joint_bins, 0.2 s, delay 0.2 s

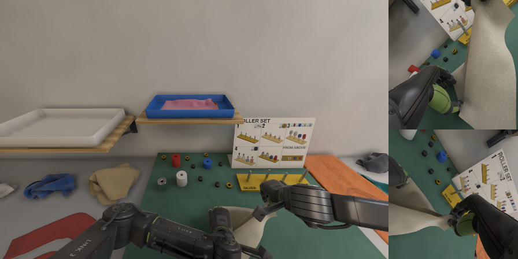R joints 95 70 -107 142 -138 79 -115, 376 -267 137, 1 -27 -96, 99 14 -3, 0, tips 17 44 122, 21 58 126, 4 53 124, -13 49 122, -28 51 109. L joints 54 2 -97 108 6 -100 93, 359 -106 20, 18 -1 -98, -98 13 -18, 43, tips 16 -17 124, 21 -75 125, 4 -76 125, -12 -77 122, -28 -79 109. Torso joints 469. Base. Head 0 32. Camera 111 -1 612, 85 0 -52, 0 -100 0

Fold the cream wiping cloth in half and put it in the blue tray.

127 136 129 131 130 120 128 0 128 128 128 128 128 128 128 128 128 128 128 128 128 128 128 128 128 128 128 128 128 128 127 127 128 128 128 128 128 128 128 128 128 128 128 128 128 128 128 128 128 128 128 128
